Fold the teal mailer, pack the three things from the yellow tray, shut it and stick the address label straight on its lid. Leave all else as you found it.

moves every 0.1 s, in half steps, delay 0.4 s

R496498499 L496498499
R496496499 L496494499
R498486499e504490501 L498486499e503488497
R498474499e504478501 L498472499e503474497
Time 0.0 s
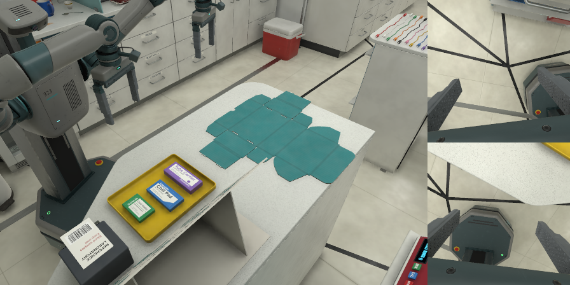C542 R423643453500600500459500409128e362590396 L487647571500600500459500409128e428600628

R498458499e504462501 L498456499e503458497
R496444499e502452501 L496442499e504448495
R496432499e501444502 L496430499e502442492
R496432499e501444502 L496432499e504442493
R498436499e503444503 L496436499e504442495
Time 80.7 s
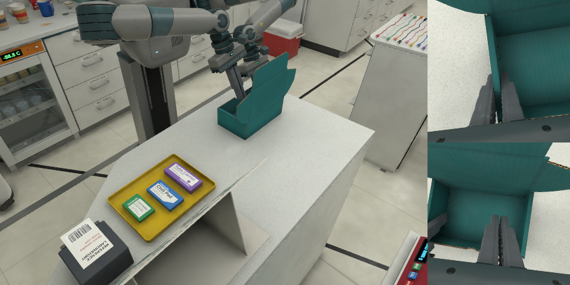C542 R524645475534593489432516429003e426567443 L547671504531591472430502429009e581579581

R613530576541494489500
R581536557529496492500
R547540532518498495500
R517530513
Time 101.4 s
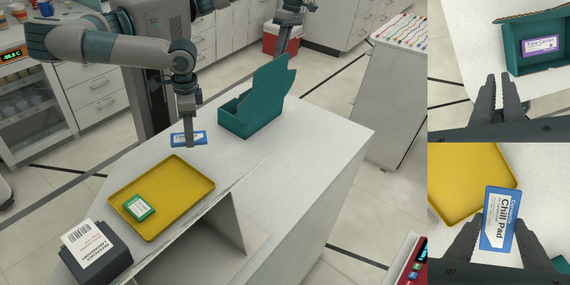C542 R480649427500600499482500598054e396573436 L558633518483597483432476431011e585573613

R605498626e630490533
R618502624e644494543
R625506621501494498500e649496555
R628508620e648500564
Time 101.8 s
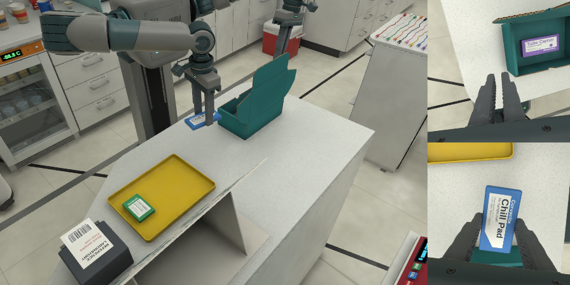C542 R491647448500600499440500580054e407570438 L558633518483597483432476431011e585573613

R622518612e641510566
R610532601501500498500e628522562
R581574567e600546541
R550608535e570566518
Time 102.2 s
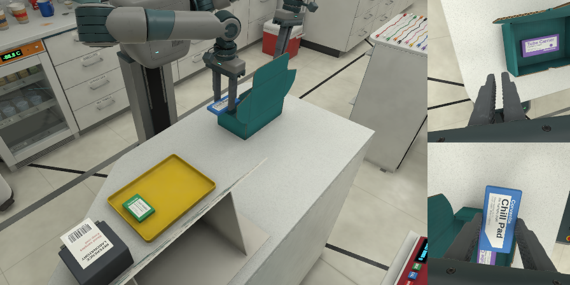C542 R509647467499600499429500571054e428568444 L558633518483597483432476431011e585573613

R524610511e539566501
R508588500
R500556500
R496534501
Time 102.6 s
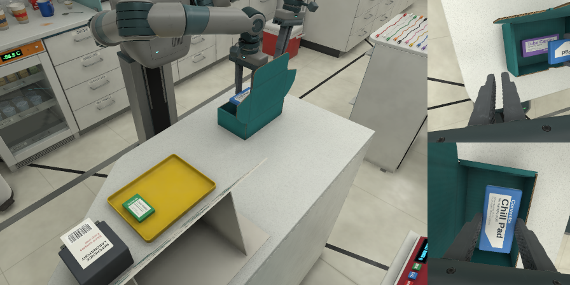C542 R527652483499600499429500570054e449570453 L558633518483597483432476431011e585573613

R496518501
hold
hold
hold
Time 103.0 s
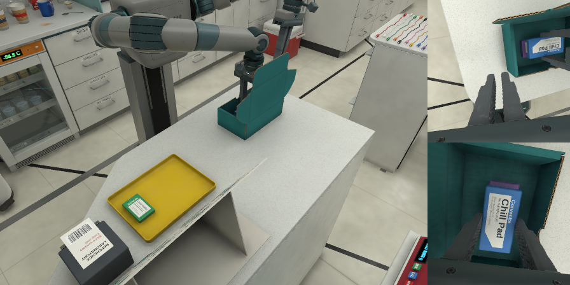C542 R530667484499600500429500570054e454578453 L558633518483597483432476431011e585573613

hold
hold
R498492499500500500510
R498450501500500500508
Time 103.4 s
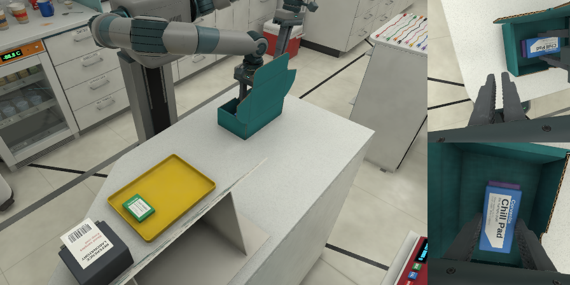C542 R530669484500600500429500570054e454580453 L558633518483597483432476431011e585573613

R492404498
R473384484500500500503
R447396462500500500500
R417428434e411460462
R394454413
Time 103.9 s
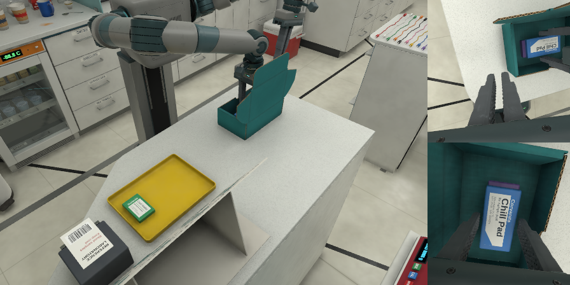C542 R530666484499600500429500570062e454579453 L558633518483597483432476431011e585573613

R379472401
R374478395
R372482394
R375484393499504502500e365508457
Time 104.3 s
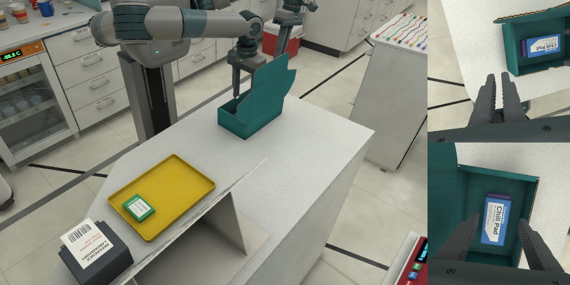C542 R522651478500600500429500570066e445571451 L558633518483597483432476431011e585573613

R381490387499522502500e370508467
R389496379499544502500e381512474
R398504371500562500500e392516479
R403506366500574500500
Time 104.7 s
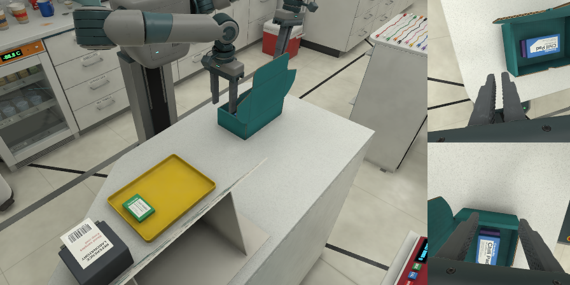C542 R503648462500600500429500570066e424569442 L558633518483597483432476431011e585573613

R406510363499580502500
R406510363499582502503
R408510363499582502500
R408510363498582501500e438520497
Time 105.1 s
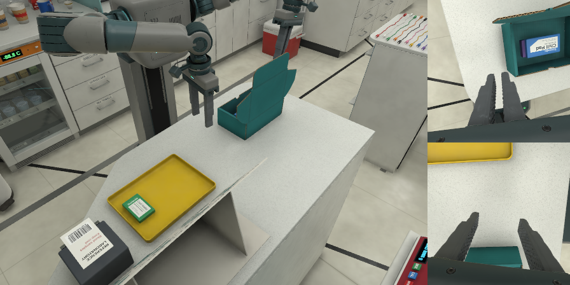C542 R486647443500600500447500585066e403571437 L558633518483597483432476431011e585573613

R408510363498582501500e449518498
R408510363498582501500e459516499
R408510363498582499500e468518497
R408510363498582499500
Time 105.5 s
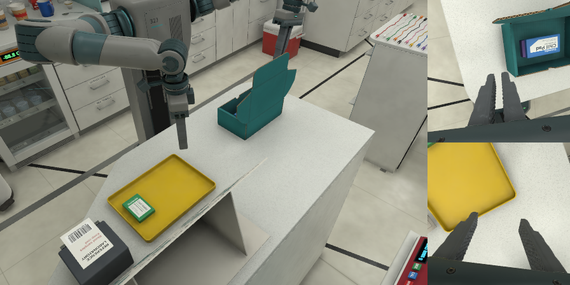C542 R472649421500600501488499599069e389575435 L558633518483597483432476431011e585573613

R408510363498584499500
R413508369498578501500
R436506405498558501500
R464502446
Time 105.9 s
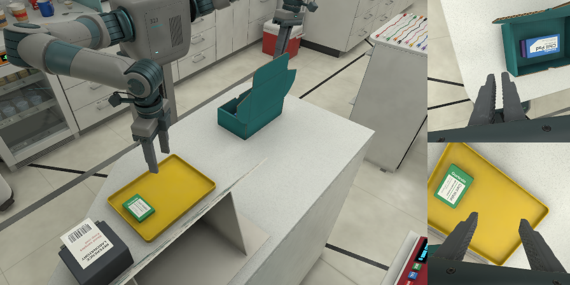C542 R457651399500600501533499594069e381577435 L558633518483597483432476431011e585573613

hold
hold
hold
hold
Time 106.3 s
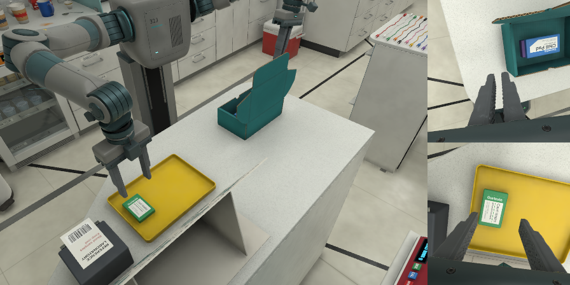C542 R444653380500600501567499575069e378581434 L558633518483597483432476431011e585573613

R501544502
R505588504500500500503
R503612503e514546487
R503604503e513542489
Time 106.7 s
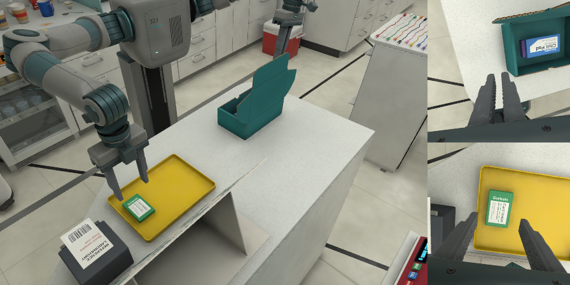C542 R443653379500600500569500572069e379581434 L558633518483597483432476431011e585573613

R501576502e510532493
R499550504e510520495
R499526504e507514496
R499512502
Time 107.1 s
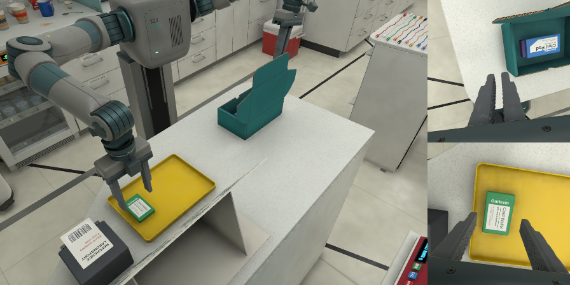C542 R444665379499600501569500572072e379586433 L558633518483597483432476431011e585573613

hold
hold
hold
R499498504500500500477
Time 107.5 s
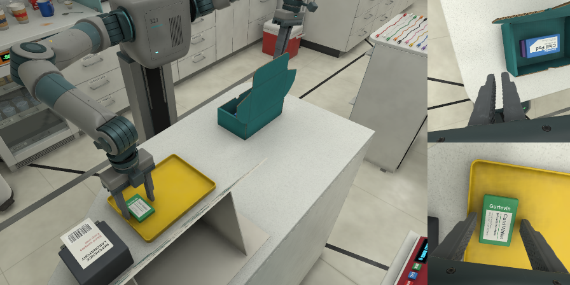C542 R444674379499600501569500572072e380589432 L558633518483597483432476431011e585573613

hold
hold
hold
R499494502500500500490
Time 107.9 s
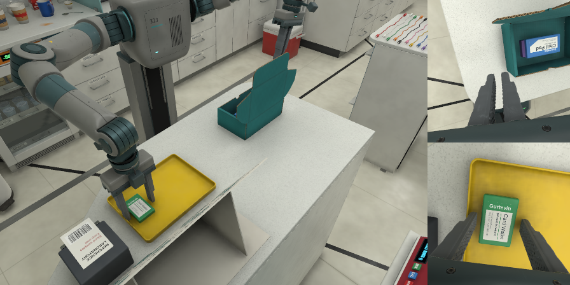C542 R444674379500600500569500573072e380590432 L558633518483597483432476431011e585573613

R499484502
R499468502
R499444502
R499428502
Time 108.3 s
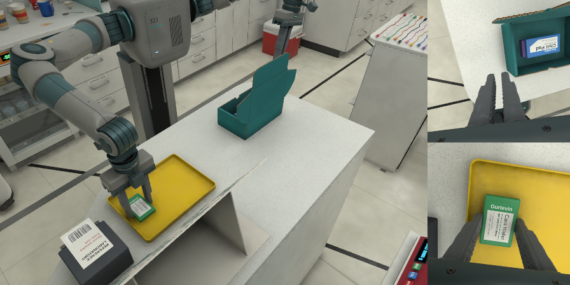C542 R444674379500600500569500572054e380590432 L558633518483597483432476431011e585573613

R499438502
hold
hold
R499494502
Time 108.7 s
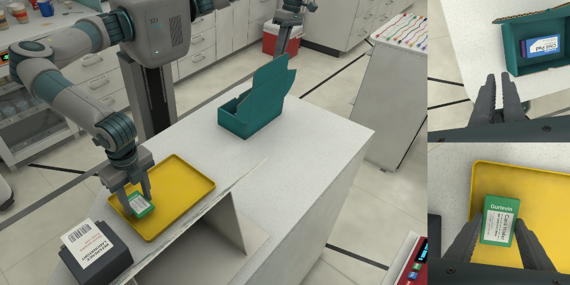C542 R444669379500600500569500572054e379588433 L558633518483597483432476431011e585573613

hold
hold
hold
hold
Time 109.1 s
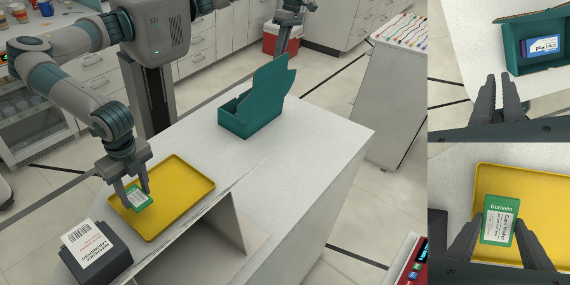C542 R444663379500600501569500572054e379585433 L558633518483597483432476431011e585573613

R522464540500474500500
R547436576500448500500
R570424612498428499500e510458509
R581434631500420500500e520456510
R588454644500416500500
R590470649502414501500
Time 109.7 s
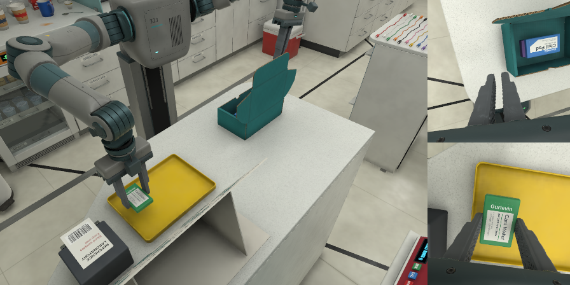C542 R445663380500600501567500574054e379585433 L558633518483597483432476431011e585573613

R592478651502414501500
R594482652502414501500e566478502 L500498500499504498500
R593482654502414501500e576474505 L507488491493522494500
R593482654502414501500 L516478482486546492505
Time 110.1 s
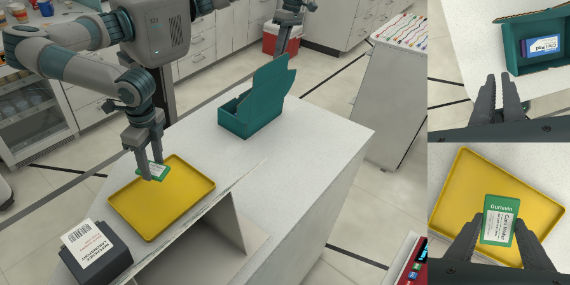C542 R457652398500600499532501595054e380578435 L558633518483597483432476431011e585573613

R593482654502414501500 L522470473479564488500
R596482652502416501500 L523468469477574487508
R599486649502424501500e611480518 L524468467475576485500
R602490644502436499500e622480525 L524466467475578485504
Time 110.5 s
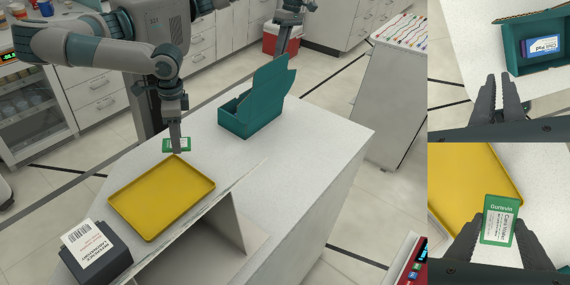C542 R472649421499600499486501599054e388574436 L558632517483597483430476433011e585573613

R611494636502458499500 L523466469473578484500
R619500630502476499500 L523464469473578484505
R627504624 L524464467473576484500e502512478
R630508621 L522464467475576485504e501510473
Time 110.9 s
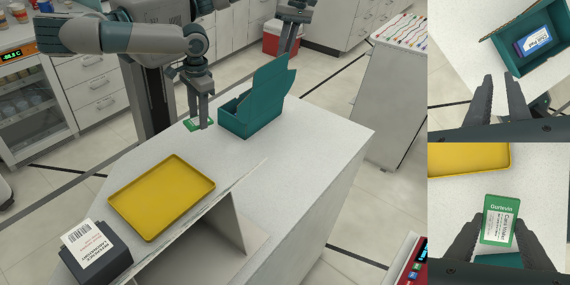C542 R487647444499600499444501583054e403570437 L562628513482596478409475466020e586576611

R626512618 L522464467475578485500e501510469
R620520612 L521466469475578485505e500512463
R595554583 L520466468475578485500e499514460
R568588553 L519466470475574486505e498512462
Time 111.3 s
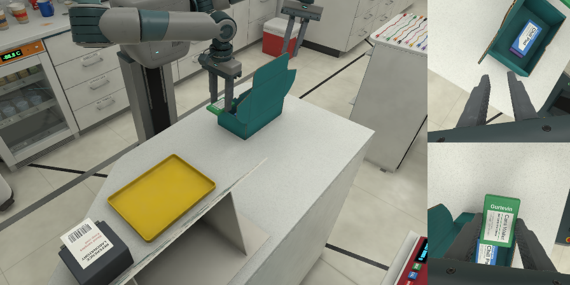C542 R506646464499600499429500571054e425568443 L566623508479594473402481510029e586578609

R535596523 L512474479482554491500e499510468
R515580506 L504484487
R502552501 L497492495495512496500
R498532501
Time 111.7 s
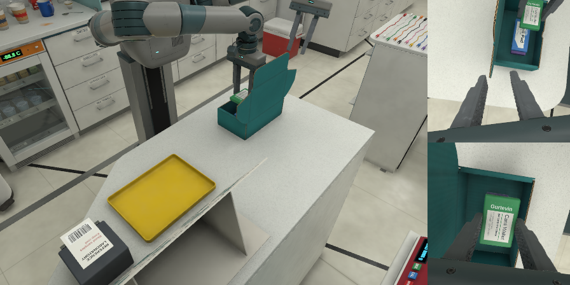C542 R524649480499600500429499570054e447569453 L569618503475592470412491547038e586579604

hold
R498508501
hold
hold
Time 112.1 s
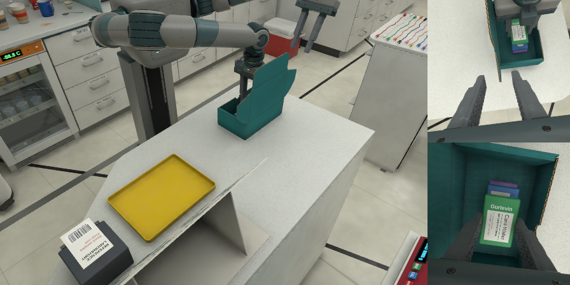C542 R530663484500600500429500570054e453576454 L572615499470591470429500570043e586580601

L496498499
R496498499
hold
hold
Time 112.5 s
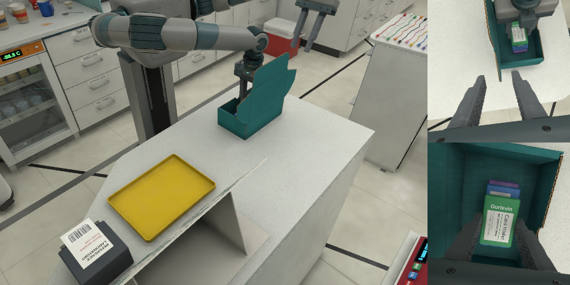C542 R531666484500600500429500570054e454578453 L572614500471591469429501570043e586580601

R494498498 L496498499
R494498498 L494496498
R494498498
L494496498
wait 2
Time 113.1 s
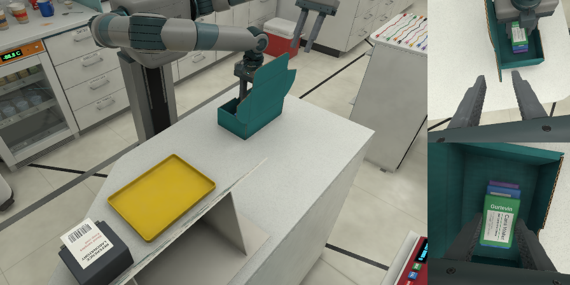C542 R530666484500600500429500570054e454578453 L572614500471591469429501570043e586580601

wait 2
R496490499500500500510
R494450498500500500508
R487408494503500497500
R464396475515500485500e415464461
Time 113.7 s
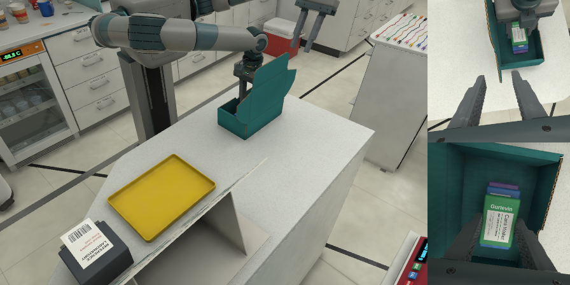C542 R530666484500600500429500570054e453578453 L571614499471591469429501570043e586580601

R439410453529500471490e354488422
R414436429541500460500e299522396
R401450417549500452480e270558394 L491500493
R399460409552500448500 L476520476
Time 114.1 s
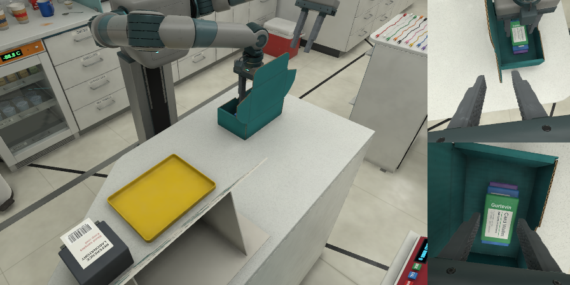C542 R530660484500600500429500570062e452575453 L571614499471591469429501570043e586580601

R405462402555500447483 L454546456
R423468386555500447500 L437566438
R444472369555500447497 L427578427500500500496e494526436
R470478358549500452500 L424580424e490524426
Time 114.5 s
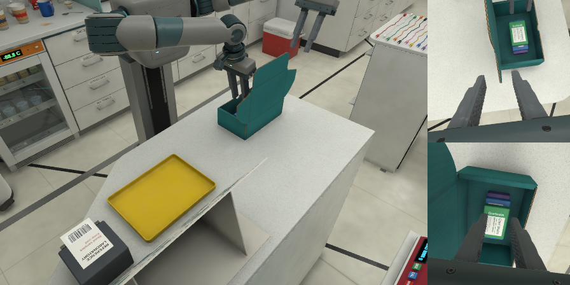C542 R519648475518597518429501570032e425575440 L571614499471590469429501570043e586580601

R495482357544500456500 L425580426500500500497
R534486368530500469500 L437564438
R571492389518500482500 L453548455500500500488
R595496450e612514501 L472528475e493516467
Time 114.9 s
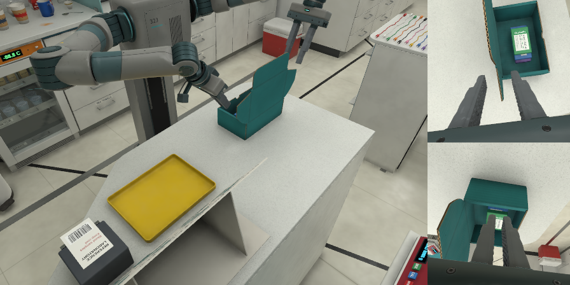C542 R506643458544579544429500570012e392594431 L563623491471591469429501570039e586584594

R602498515e601500504 L486514490498500499475e496508484
R577498543
hold
hold
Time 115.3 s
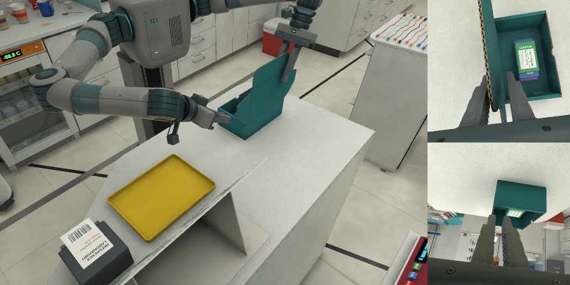C542 R508641436557559557429501570012e391607430 L553634480471591470429501570024e584587584

hold
hold
hold
hold
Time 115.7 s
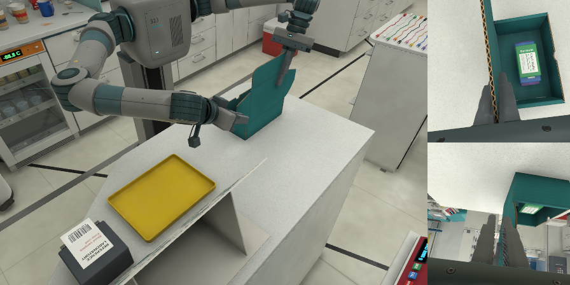C542 R521641438557558558429500570012e403606430 L551636479471591470429501570002e583587582

hold
R501498504
R503498505
hold
R501498504
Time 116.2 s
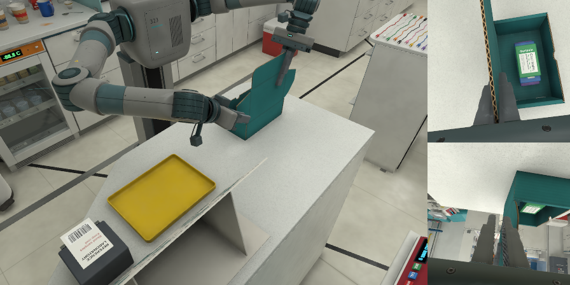C542 R522641438558558558429501570012e403606430 L551636479471591470429501570002e583587582

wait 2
R482498520
R469498537
R466498544
R477498545500500500509
